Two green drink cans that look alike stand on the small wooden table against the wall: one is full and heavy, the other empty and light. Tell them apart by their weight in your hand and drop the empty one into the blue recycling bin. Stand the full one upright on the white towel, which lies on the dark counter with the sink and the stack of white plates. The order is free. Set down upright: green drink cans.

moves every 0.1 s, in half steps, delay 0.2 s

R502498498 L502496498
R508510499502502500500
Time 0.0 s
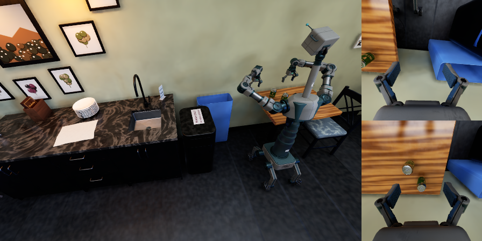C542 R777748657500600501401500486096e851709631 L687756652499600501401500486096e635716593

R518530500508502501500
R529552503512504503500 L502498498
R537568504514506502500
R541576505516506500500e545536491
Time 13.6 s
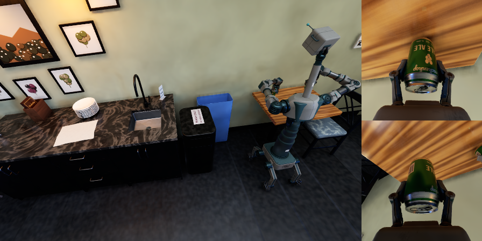C542 R842762658514594531408501539066e895737596 L774808699510594534404500526064e704741634

L481420460e471448491
L473430441e456446487
L465442430
L463446424
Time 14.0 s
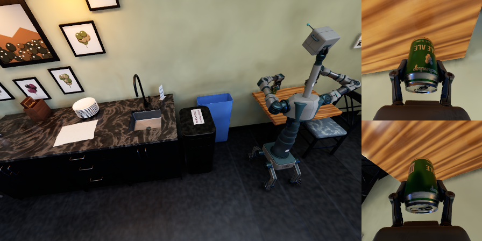C542 R842762658514594531408501539066e895736596 L771794693510593534404500526064e699732633

L462452420
L462452422
L468460431e463466478
L475468447
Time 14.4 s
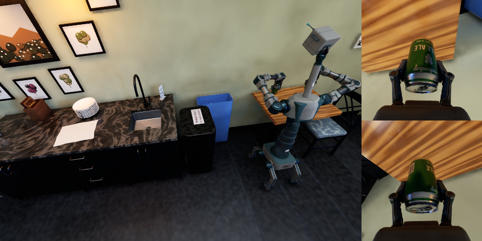C542 R842762658514594531408501539066e895736595 L762782675510593535404500527064e682720627

L484480466
L492490485
hold
hold
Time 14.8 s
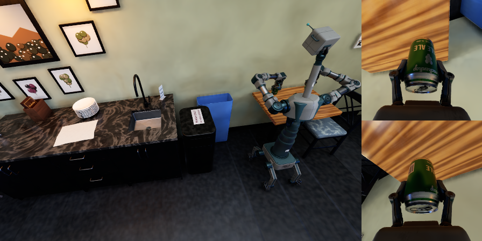C542 R842762658514594531408501539066e895737595 L759778668510594534404500526064e677715624

hold
hold
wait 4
R490494497500498500500 L470498506500496500500
R480494498500496500500 L439500513500490500500
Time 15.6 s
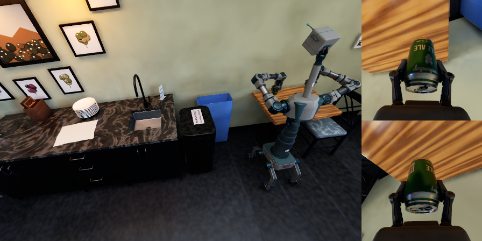C542 R842762658514594531408501539066e895737595 L759778668509594534404500526064e677716624

R470494500500494500500 L414500518498486500500
R464494498500492500500 L396500523498482500500e439508477
R464494498500492500500 L390502525500480500500e438508473
R466492498500492500500 L390502525500482500500e442510473
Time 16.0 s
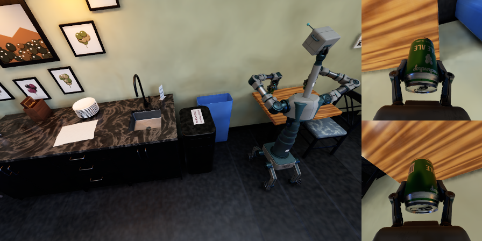C542 R838762658513594531407501536066e894735598 L745778672507594534402500519064e669717622

R468494498500492500500 L392502525500482502500
R466494498500492502500 L392500525500480502500
R466494498500492502500e488482516 L392502525500480502500
R466494498500492500500 L392502527500480500500
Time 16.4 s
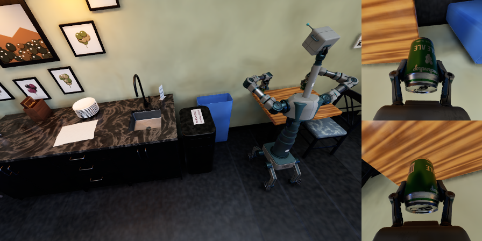C542 R829762658510594532405500530066e890731603 L718780679501594534400500502064e652720613

R466494498502492500500 L392502527500482500500e463516474
R466496498500492500500 L390502525500482500500e469514478
R466494500500492500500 L392500525502480502500e471514477
R466494500500492500500 L392500525502480502500e478512483
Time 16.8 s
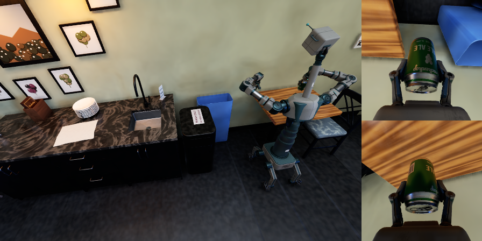C542 R822762659508594533403500524066e887727606 L694781685497594533401501488064e642723607

R466494498500492502500 L392502525500482502500
R466494498500492502500 L392502525500482500500
R468494498500492500500 L392502525500480500500
R466494498500492500500 L392502525502480502500e494512497
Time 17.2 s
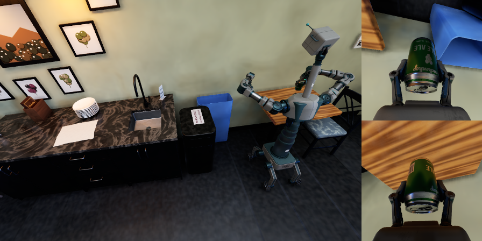C542 R816762659506594533402500519066e885725609 L673781691492594533403500476064e638726603

R466494498502492500500 L392500525502480502500e500508504
R466496498502490500500 L392500525500480502500
R468496500500490500500 L394504527500482502500
R468494500500492502500e480484517 L394508527502482502500
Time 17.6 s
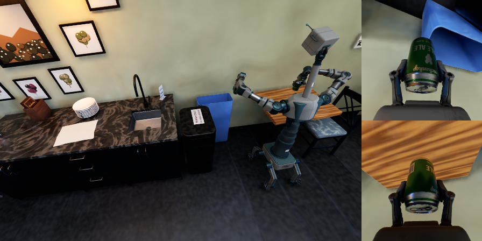C542 R807762659504594534401500511066e880722615 L646783698487594530408500460064e636730602

R466494498500492502500 L400522524502482502500
R468494498500492500500 L408540521502480502500
R468496500500492500500 L422564520502480504500
R470496500500492500500 L438576518502482504500
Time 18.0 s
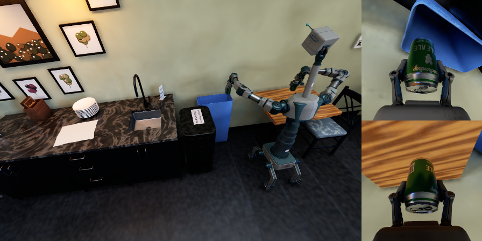C542 R800762660502594534400500505066e875719619 L624789704483595528415501447064e639736608

R475494497500494500500 L459568511502486502500
R483494496500496502500 L478550505500490502500
R492494497 L494524499500494502500
L504506498
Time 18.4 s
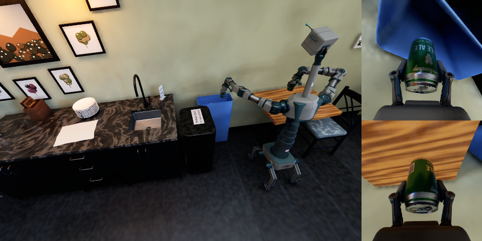C542 R794762660501594534400500501066e872717621 L614803707480594526421500439064e643744613

hold
hold
hold
hold
R504496498 L505494495
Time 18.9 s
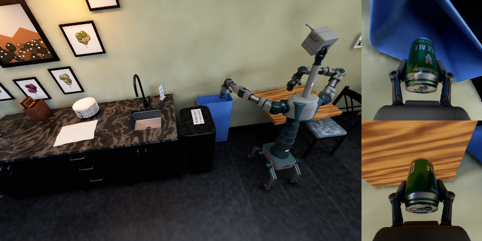C542 R793762660500594534400500500066e871717622 L613805707479594526422500437064e645747615

R506496497 L508494497
hold
hold
hold
L503496496502500500522
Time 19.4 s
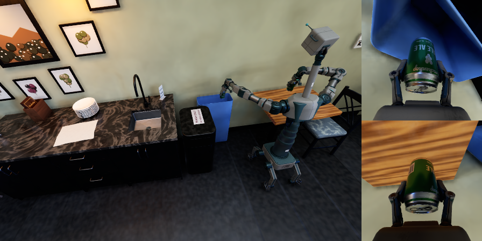C542 R794762660500594534400500500066e872717622 L614805707479594526422500437064e645747615

hold
hold
hold
L503492494
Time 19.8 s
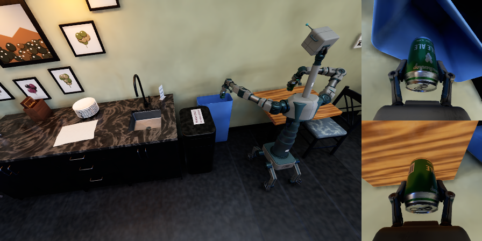C542 R794762660500594534400500500066e871717622 L614805707479594527422500437079e644746614

L511474489498502500500e500484496
Re496498502 L522454479498506500500e486466486
L537434469500508498500
L548420460500510498500
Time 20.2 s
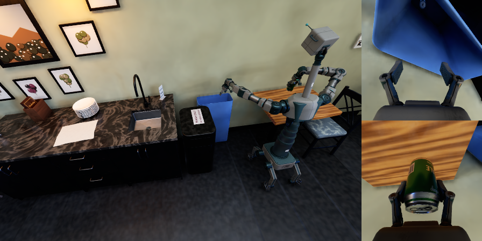C542 R794762660500594534400500500066e871718621 L615802706479594526421500438086e642742612

L557426453498510498500
R502496498 L563432452496510498500
L568442447496510498500
L574452443496510497500e484470466
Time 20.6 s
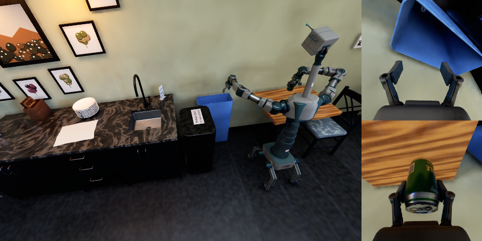C542 R794762660500594534400500500066e871717621 L624788699481594528417500443086e635734603

L577460438496510497500
L579466438496510498500
L581472438496510498500
L581474438496510497500
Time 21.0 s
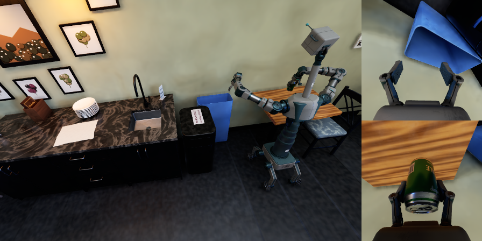C542 R794762660500594534400500500066e872717621 L639778687484595527413500450086e630728593

L579474438496512497500e496484482
L579474438498512496500
L581472438498510498500
L581472438496510498500
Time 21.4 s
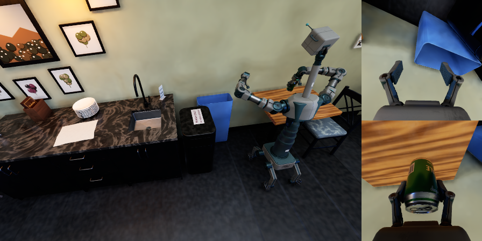C542 R794762660500594534400500500066e871717621 L656773674487595527410500457086e627725587

L581474438496510498500
L581474438496510498500e510476503
L581474436496510497500e515472504
L579472438496510497500
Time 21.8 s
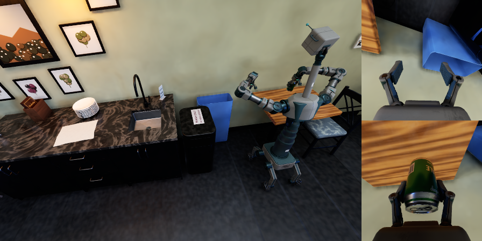C542 R794762660500594534400500500066e871717621 L674767660489596527407500464086e627721584

L564478450496510498500
L548482464498508498500
L526490479
L509494491
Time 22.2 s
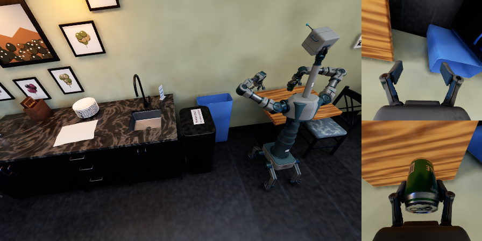C542 R794762660500594534400500500066e871717621 L691762647492596526404500472086e631715585

hold
hold
hold
hold
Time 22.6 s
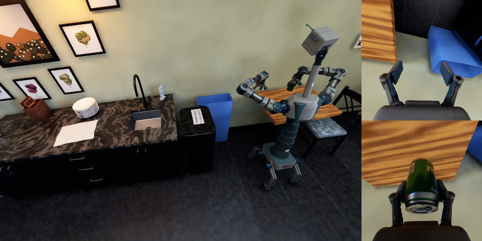C542 R794762660500594534400500500066e871717621 L693762646493596526404500472086e631715585

L500498498
L498498498
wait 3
B500501500
B498504500
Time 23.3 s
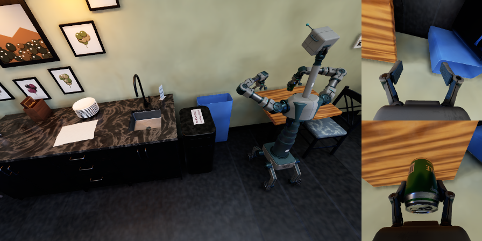C542 R794762660500594534400500500066e871717621 L692762646493596525404500472086e631715585

L498498496 B496508501
L495498495 B495513502
B493518503
B491522503
